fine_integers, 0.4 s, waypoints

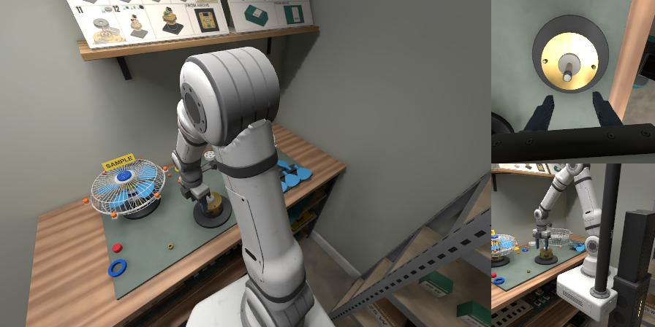R 455 68 121, 0 0 -100, -95 -32 0, 58. Base. Camera -2 111 707, 66 -35 -67, -47 -88 0
45464,6830,12102,-25534,18287,40,5803,0,0,0

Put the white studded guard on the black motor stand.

47175,1935,19406,-25534,18292,54,5803,16,0,1
